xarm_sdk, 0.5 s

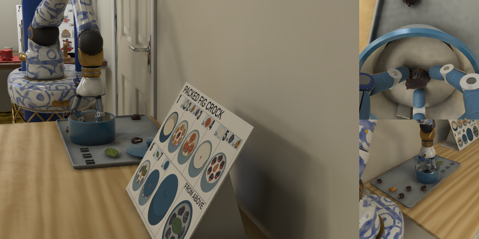R 544 105 858, 0 0 -100, 13 99 0, 32, tips 0 -24 146, 21 12 147, -21 12 147. Base. Camera 2337 -142 1341, -93 27 -25, 28 96 1
arm.set_servo_cartesian([543.7, 104.8, 857.7, -179.8, -0.1, 172.7])
arm.set_gripper_position(189)
arm.move_thumb(0.0, -23.5, 146.0)
arm.move_index(20.9, 11.6, 147.1)
arm.move_middle(-20.7, 12.0, 147.1)
base.move(0.0, 0.0, 0.0)

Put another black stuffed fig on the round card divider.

arm.set_servo_cartesian([543.7, 105.1, 884.1, -179.8, -0.1, 164.7])
arm.set_gripper_position(192)
arm.move_thumb(0.0, -23.5, 147.0)
arm.move_index(21.0, 11.0, 147.1)
arm.move_middle(-20.6, 11.9, 146.4)
base.move(-0.1, -0.1, 0.0)
